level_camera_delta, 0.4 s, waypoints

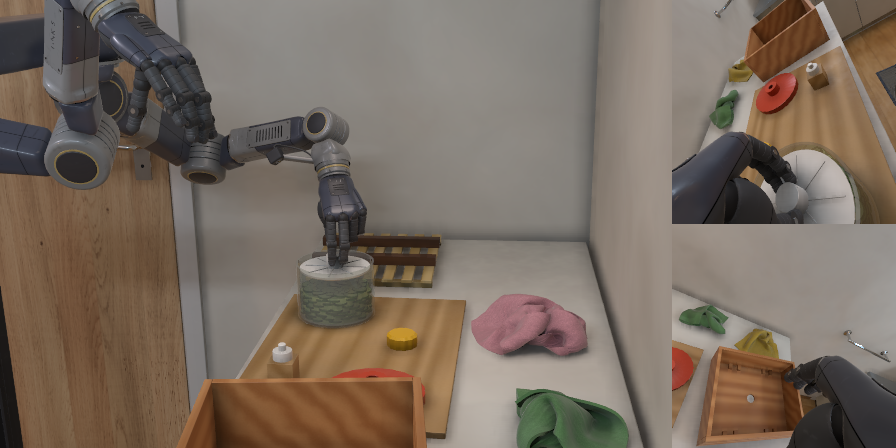R -207 194 1098, 0 100 0, 85 0 -53, 96, tips 15 -12 123, 21 106 124, 4 106 125, -13 107 122, -28 104 102. L -20 517 1560, 0 100 0, -21 0 98, 21, tips 15 -27 124, 24 -64 125, 6 -63 125, -10 -42 56, -22 -42 51. Base. Camera 639, -1 28 96, 100 3 0

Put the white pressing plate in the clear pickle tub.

R500500500500500500500 L499526500500500500485t503474491i498513495m500512495r500500500l500500500 B500500500
